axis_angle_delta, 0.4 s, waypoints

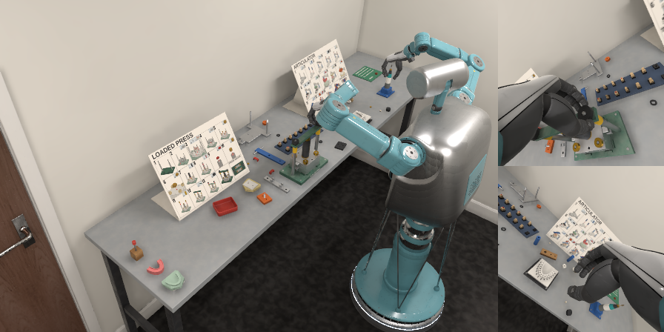R 427 -353 296, 0 0 -100, 100 0 0, 28, tips 15 25 124, 23 69 125, 7 68 126. L 524 92 212, 0 0 -100, -95 -33 0, 27, tips 15 -26 124, 24 -68 125, 6 -68 125. Base. Camera -358 1575 1388, 50 -57 -64, -75 -66 0

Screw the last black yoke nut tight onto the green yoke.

right position: 0.0 0.0 0.0; rotation: -0.06 0.24 -0.97 0.8; gripper: 2.8; thumb: 0.0 0.0 0.0; index: 0.1 0.0 0.0; middle: 0.0 0.0 0.0
left position: 0.0 0.1 0.0; rotation: 0.00 0.00 -1.00 48.5; gripper: 0.9; thumb: 0.0 -1.3 -0.4; index: -0.1 0.8 -0.2; middle: 0.0 0.5 -0.2
base: 0.0 0.0 0.0
